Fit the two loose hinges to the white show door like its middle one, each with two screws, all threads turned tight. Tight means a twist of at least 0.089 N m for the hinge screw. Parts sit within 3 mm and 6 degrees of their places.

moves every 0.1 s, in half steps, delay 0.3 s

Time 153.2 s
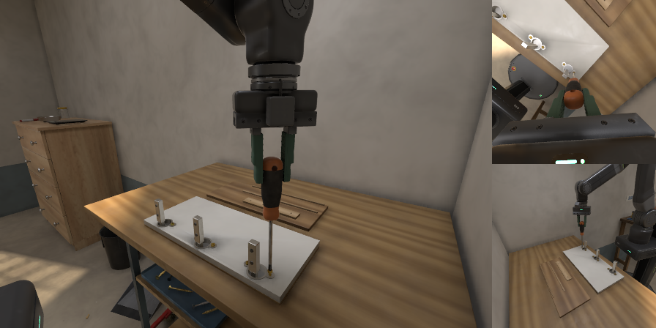C516 R514532332500600500600500503031e445419302

R499502498501622502500
R499502498501622502500
R499502498501622502500
R499502498501622502500
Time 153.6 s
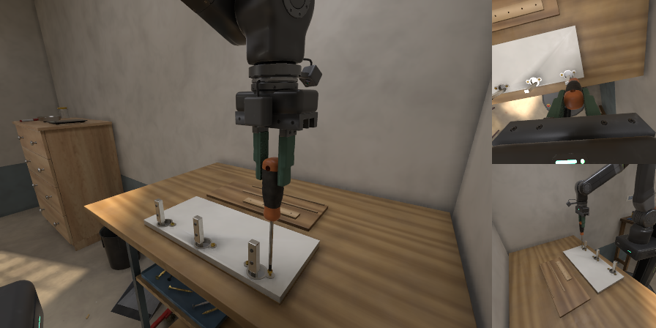C516 R515532332500600500572500431031e445419302

R497502500501622502500
R496502498500622500500
R496502498500622500500
R496502498501622502500
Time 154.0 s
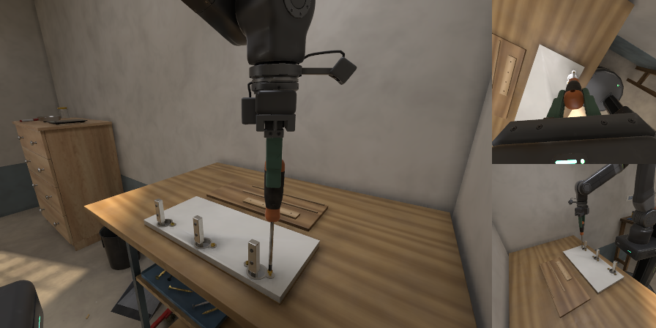C516 R515532331500600500480500402031e445419302

R497502500501622502500
R497502500500620500500
R497502500500620500500
R497502500502622499500
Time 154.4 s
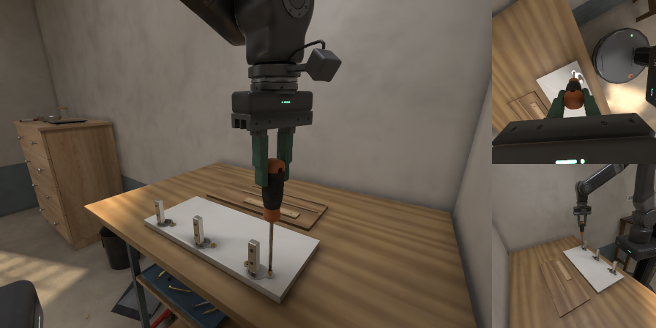C516 R514532331500600500411500455031e445419302

R497502500502614499500
R497502500500572500500
R499502498500528500500
R499502498
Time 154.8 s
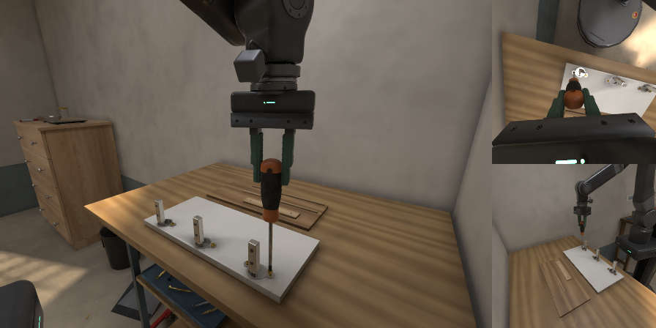C516 R514532331500600500409500541031e445419302

hold
hold
R499494498
R499490498500494500500
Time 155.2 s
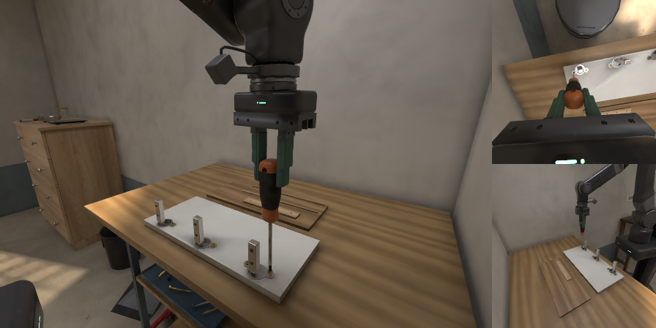C516 R514532331500600500427500568031e445419302

R499490498500464500500
R499494498500428500500
R502496499500402500500
R502498499500388500500
R502500499500382500500
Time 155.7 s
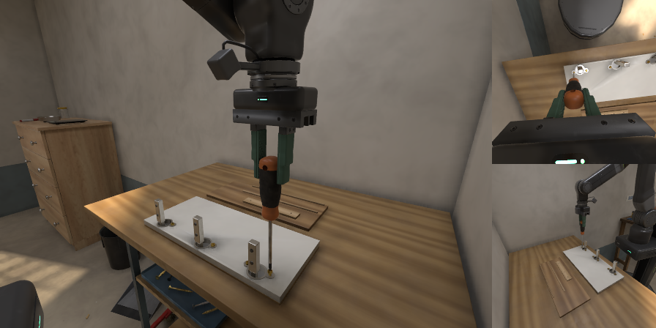C516 R514531331500600500423500564031e444419302

R500500500500380500500
R500498500500380500500
R500498500500380500500
R500498500500380500500
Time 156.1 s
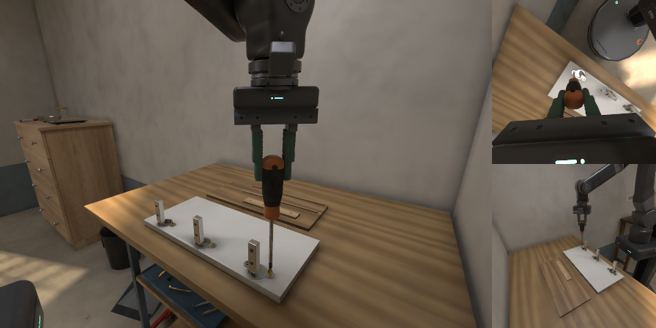C516 R514531331500600500400500495031e444419302

R498498501500380500500
R498498501500380500500
R498498501500380500500
R498498501500380500500
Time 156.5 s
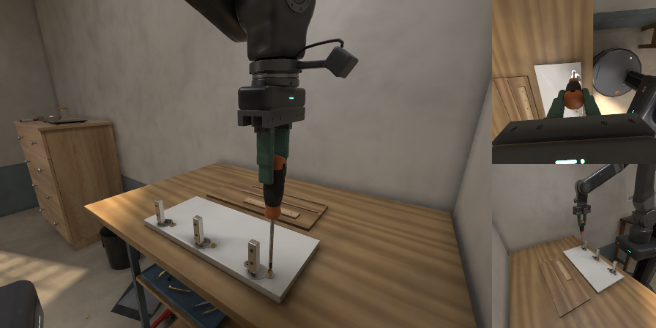C516 R515531331500600500451500413031e445419302

R497498500500380500500
R497500500500380500500
R497500500500380500500
R497498500500380500500
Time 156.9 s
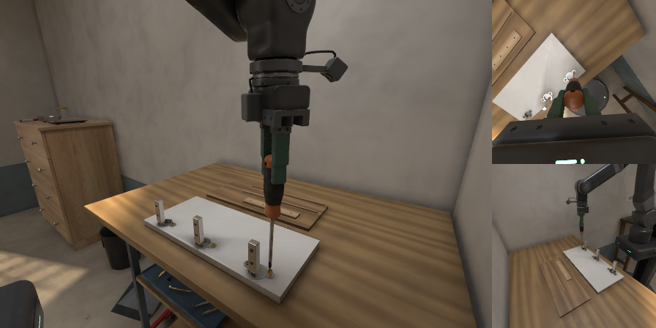C516 R515531332500600500527500404031e445419302

R497498500500380500500
R497498500500380500500
R496498498500380500500
R496498498502378499500
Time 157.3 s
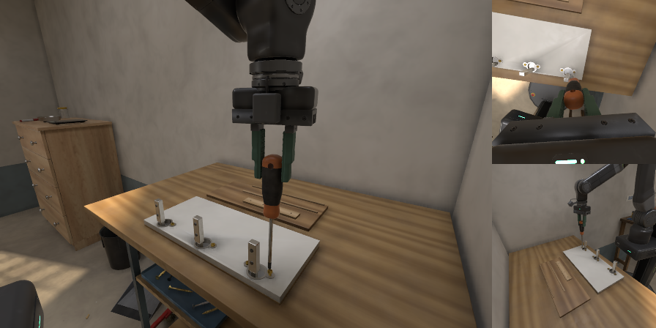C516 R515531332500600500596500471031e445419302

R496500498502388499500
R497506500500430500500
R499510498499480498500
R500508500500532500500
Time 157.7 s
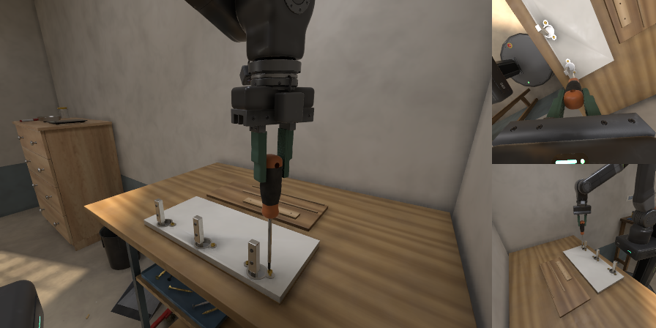C516 R514531332499600500588500548031e444419302

R499502498500574500500
R500502500500602500500
R500502500500616500500
R500502500500620500500
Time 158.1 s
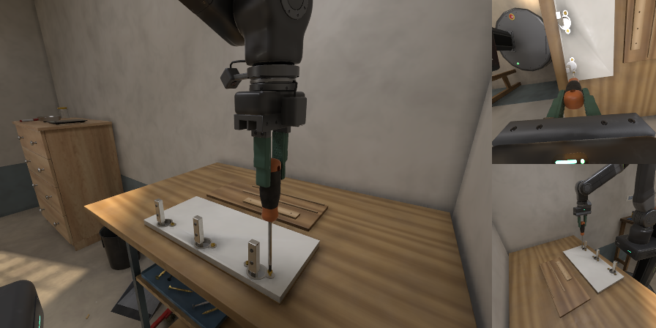C516 R514532332500600500569500573031e445419302

R500502500500620500500
R499502498500622500500
R500502497500622500500
R500502497501622502500
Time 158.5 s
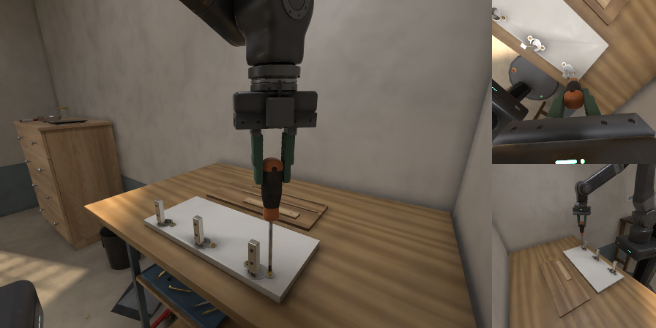C516 R514532332500600500600500501031e445419302

R500502497501622502500
R499502498500622500500
R499502498500622500500
R497502497500622500500
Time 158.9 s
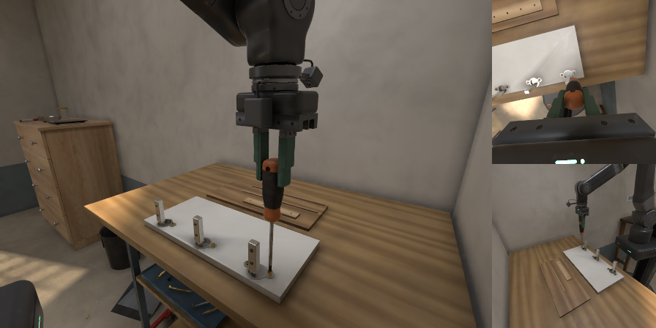C516 R515532332500600500563500422031e446419302

R497502497500622500500
R497502497500622500500
R497502497500622500500
R497502497500622500500
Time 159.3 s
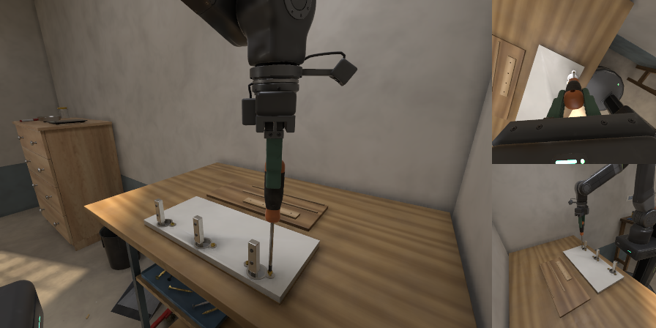C516 R515532331500600500490500401031e446419302

R496502498500622500500
R496502498500622500500
R497502500500622500500
R497502500500622500500
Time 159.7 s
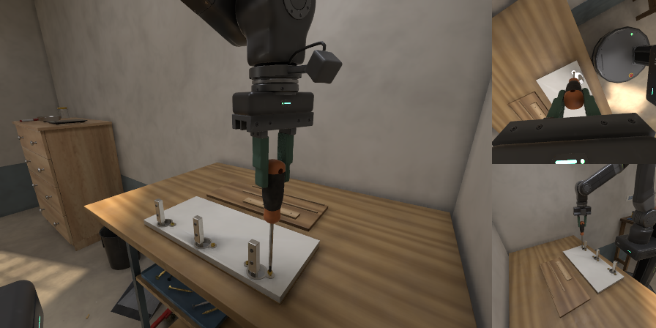C516 R515532331500600500416500446031e445419302

R497502500500614500500
R497502500500572500500
R499502498500528500500
hold
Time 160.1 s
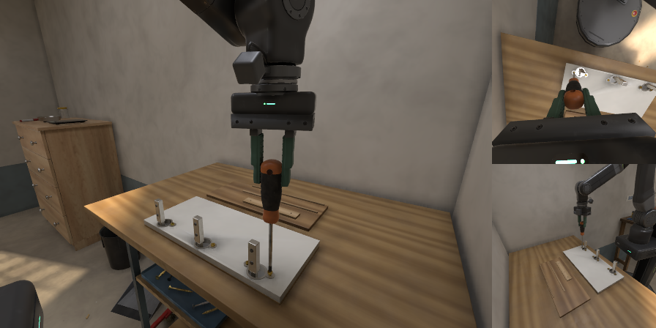C516 R514532331500600500410500543031e445419302

hold
R497494500
R497488500500494500500
R499490498500464500500
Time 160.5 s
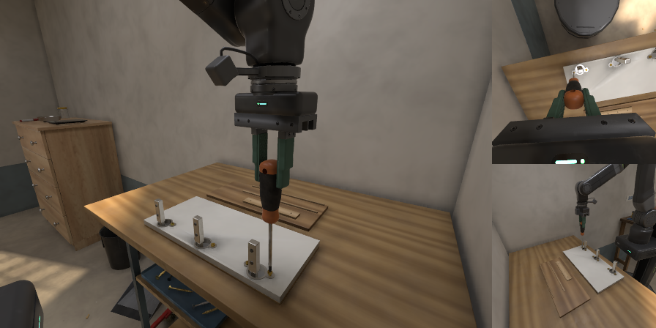C516 R514532331500600500428500569031e445419302

R500496497500430500500
R500498497500402500500
R502498499500386500500
R500498500500382500500
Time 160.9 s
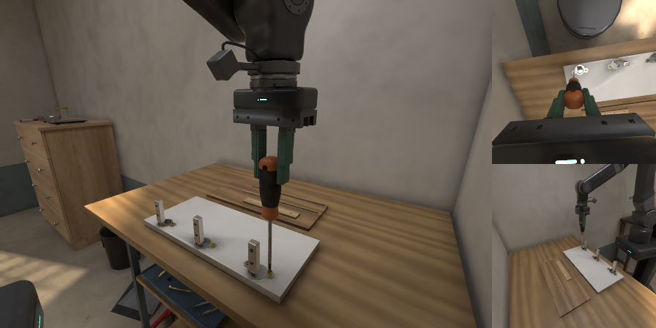C516 R514531331500600500420500561031e444419302

R500498500500380500500
R500498500500380500500
R500498500500380500500
R500500500500380500500
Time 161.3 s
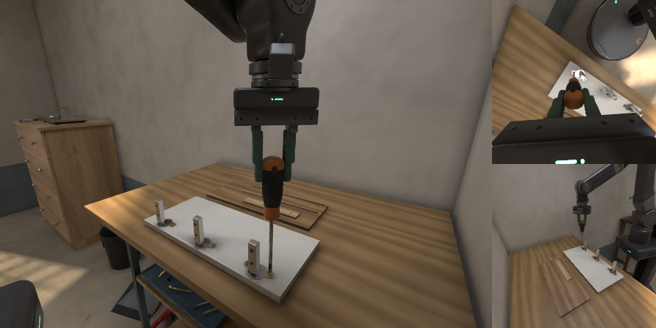C516 R514531331500600500401500485031e445419302

R498498501500380500500
R498498501500380500500
R498498501500380500500
R498500501500380500500
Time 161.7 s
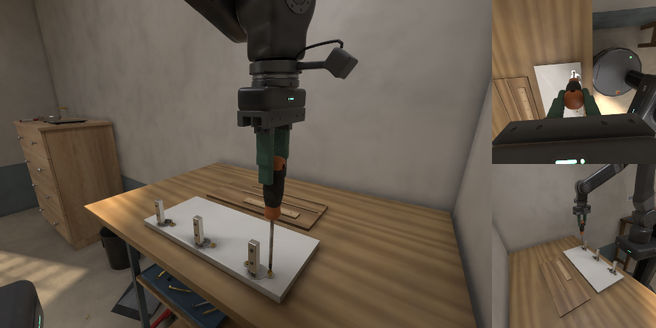C516 R515531331500600500450500413031e445419302

R498498501500380500500
R497498500500380500500
R497498500500380500500
R497498500500380500500
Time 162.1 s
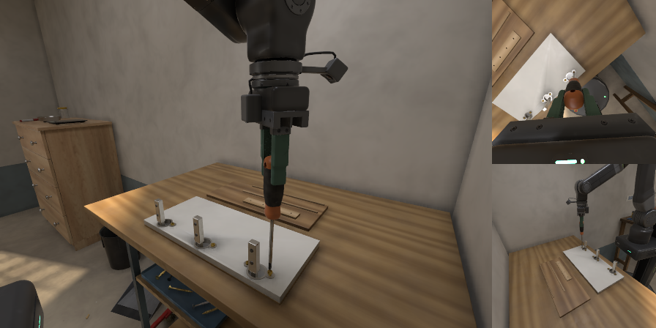C516 R515531332500600500526500403031e445419302

R497498500500380500500
R497498500500380500500
R496500498500378500500
R496500498500378500500
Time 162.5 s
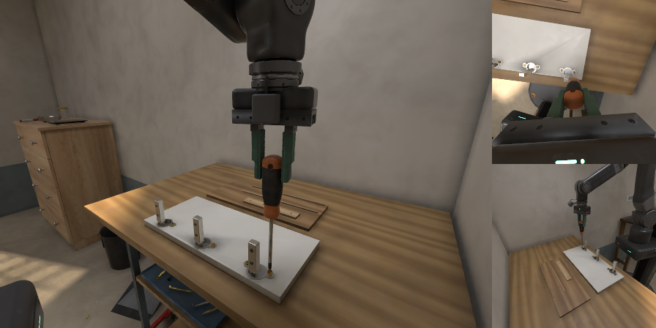C516 R515531332500600500595500470031e445419302

R496500498500388500500
R497504500500430500500
R499510498502480499500
R500508500502532499500
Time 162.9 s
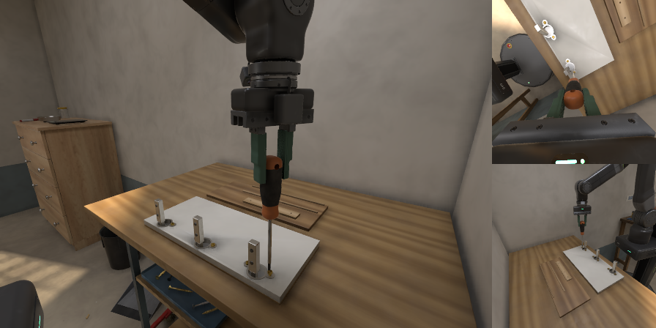C516 R514531332500600500588500547031e445419302

R499502498500572500500
R500502500498600501500
R500502500500614500500
R500502500500620500500
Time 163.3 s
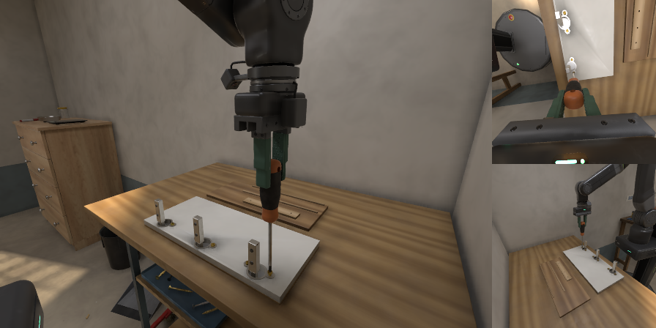C516 R514532332500600500565499576031e445419302

R499502498500622500500
R499502498501622502500
R500502497501622502500
R499502498500622500500
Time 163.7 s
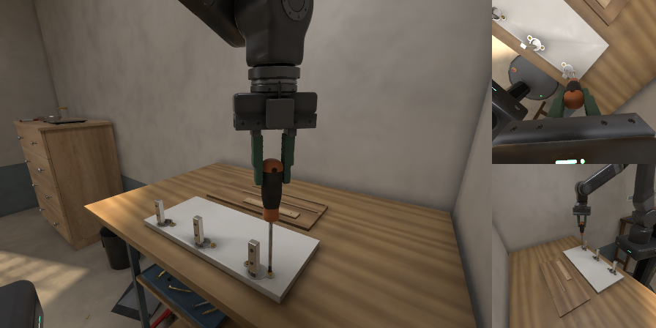C516 R514532332500600500600500501031e445419303

R499502498500622500500
R499502498500622500500
R500502497501622502500
R499502496500622500500
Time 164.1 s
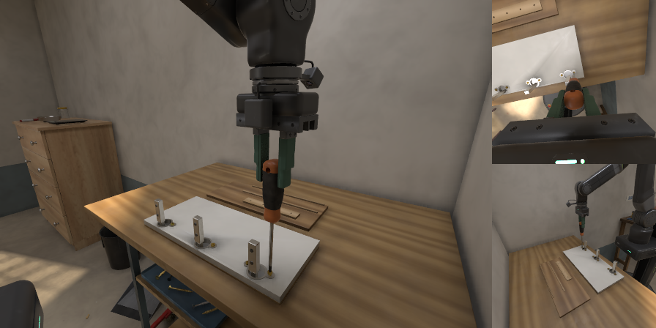C516 R515532332500600500571500430031e446419303

R497502497500622500500
R497502497500622500500
R497502497500622500500
R497502497500622500500
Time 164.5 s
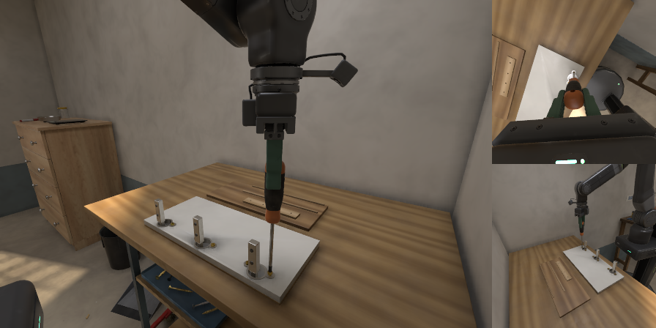C516 R515532331500600500489500401031e446419303

R496502498500622500500
R496502498500622500500
R497502500500622500500
R497502500500622500500
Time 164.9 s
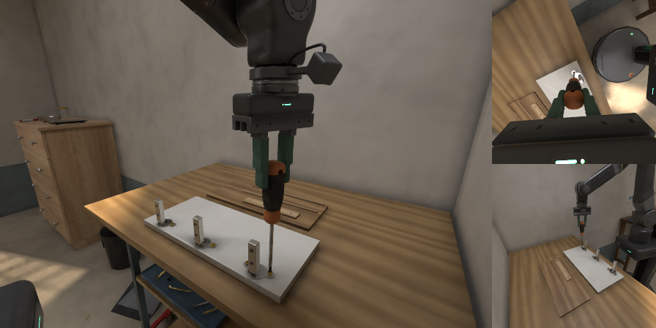C516 R515533331500600500410500456031e446419302

R497502500500614500500
R497502500500572500500
hold
R499502498500506500500
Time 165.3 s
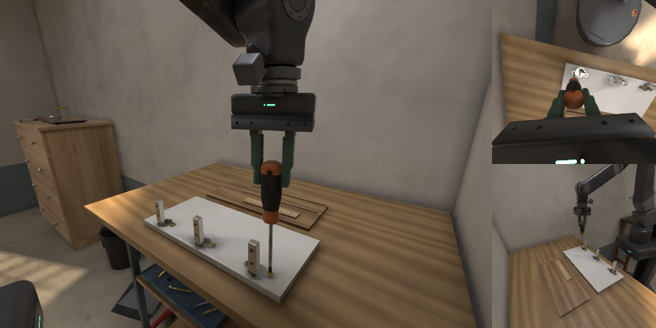C516 R514533331500600500410500543031e445419302

hold
hold
R499494498
R497488500500494500500
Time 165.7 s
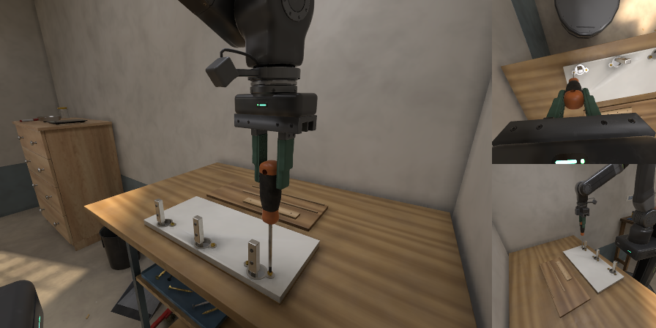C516 R514533331500600500428500569031e445419302

R499490498500464500500
R499496498500428500500
R502498499500402500500
R502498499500388500500
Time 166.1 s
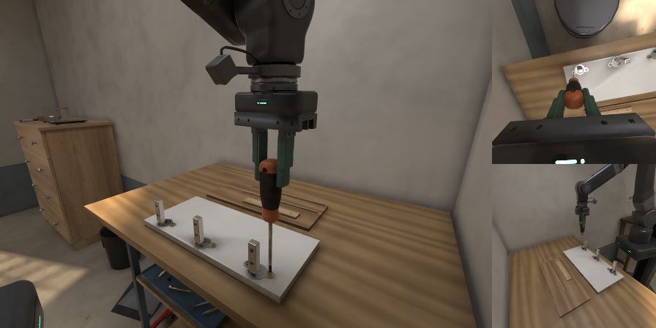C516 R514532331500600500428500569031e445419302

R500498500500382500500
R500498500500380500500
R500498500500380500500
R500498500500380500500
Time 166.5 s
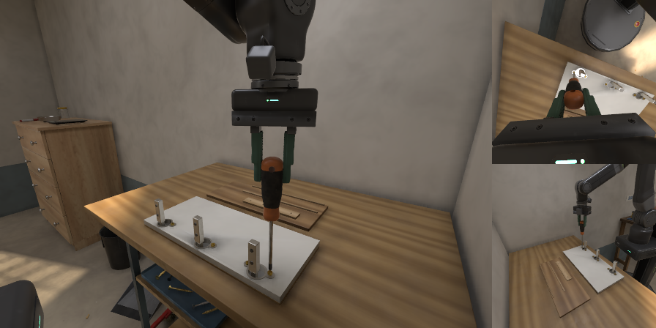C516 R514531331500600500400500508031e445419302

R500498500500380500500
R498500501500380500500
R498500501501380502500
R498498501501380502500
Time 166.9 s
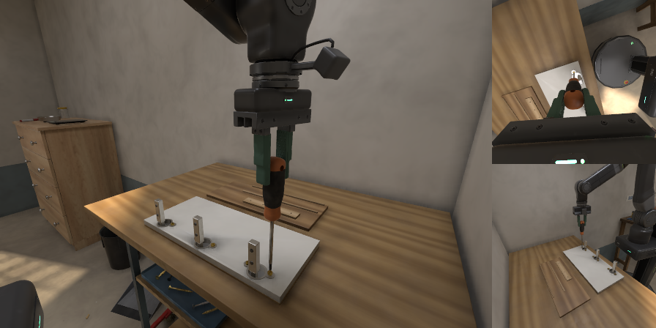C516 R515531331500600500424500435031e445419302

R499498498500380500500
R497498500500380500500
R497498500500380500500
R497498500502380499500
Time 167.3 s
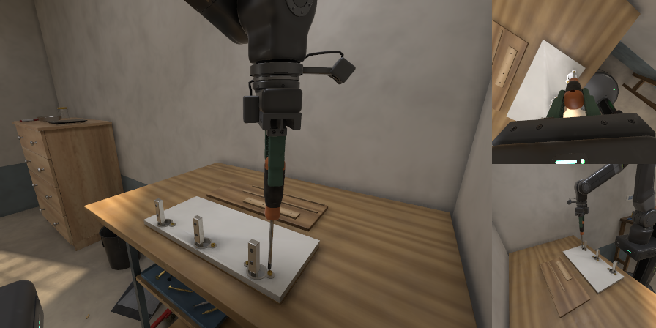C516 R515531332499600500503500400031e445419302

R496498501502378499500
R497498500500378500500
R497498500500380500500
R497500500500380500500
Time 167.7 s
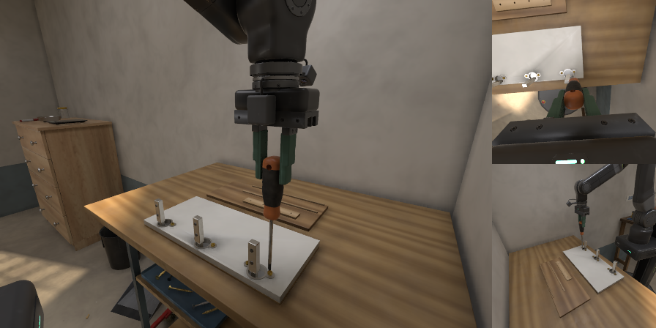C516 R515531332500600500586500449031e445419302

R496498498500380500500
R496500498500388500500
R499506498502430499500
R499510498502480499500
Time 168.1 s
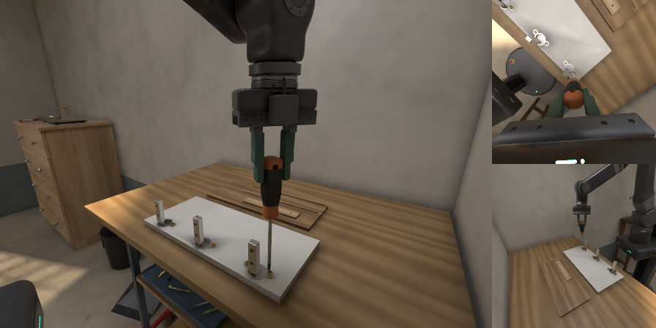C516 R514531332500600500593500536031e445419302

R499508498500532500500
R497502500500572500500
R500502500500598500500
R500502500498614501500
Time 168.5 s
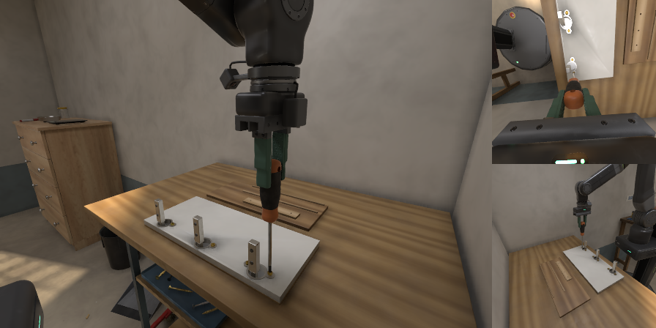C516 R514533332500600500563500578031e445419302

R500502500501620502500
R499502498500620500500
R499502498500620500500
R499502498501622502500
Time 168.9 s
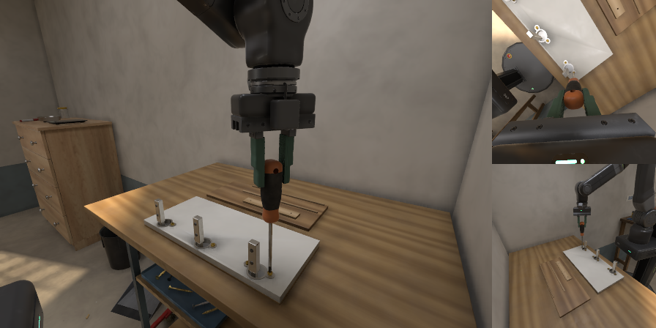C516 R514533332500600500597500523031e446419303

R500502497501622502500
R499502498501622502500
R499502498500622500500
R499502498500620500500
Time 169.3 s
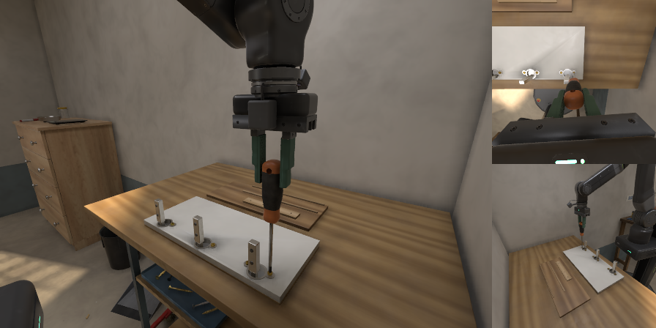C516 R515533332501600500579500438031e446419303

R499502498501620502500
R497502497501622502500
R497502497500622500500
R496502498500620500500
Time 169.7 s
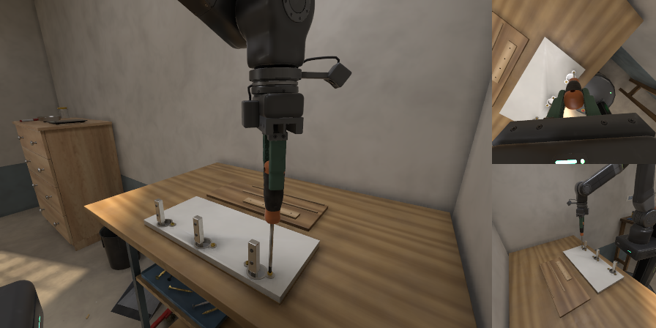C516 R515533331500600500501500400031e446419303

R496502498500620500500
R496502498500622500500
R497502500500622500500
R497502500500622500500
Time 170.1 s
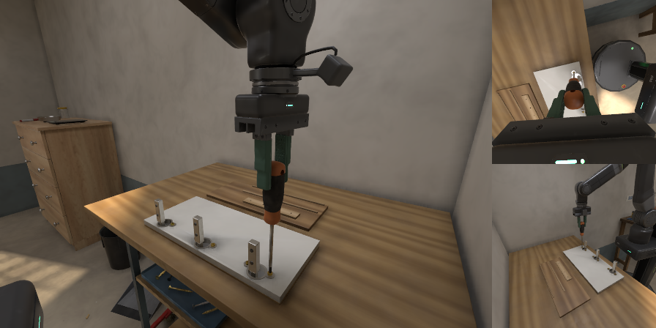C516 R515533331500600500422500437031e446419303

R497502500500620500500
R497502500500612500500
R497502500500572500500
hold
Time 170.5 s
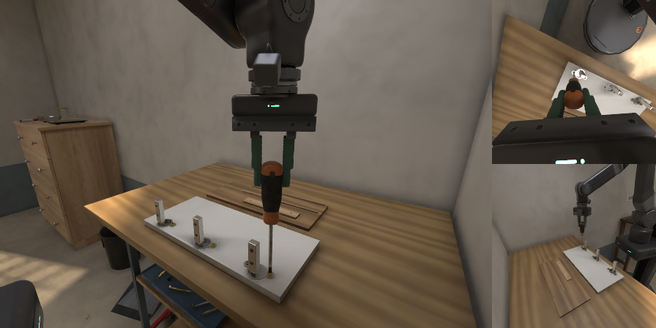C516 R514533331500600500402500522031e446419302

R499502498500504500500
hold
R499500498
R499494498
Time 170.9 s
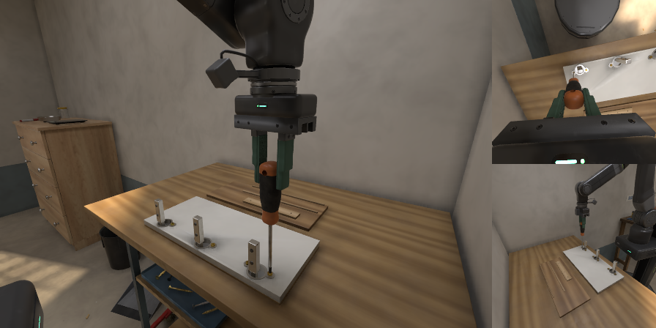C516 R514533331500600500428500569031e446419302

R499488498500494500500
R499490498500464500500
R499496498500430500500
R499498498500402500500
R500498500502388499500
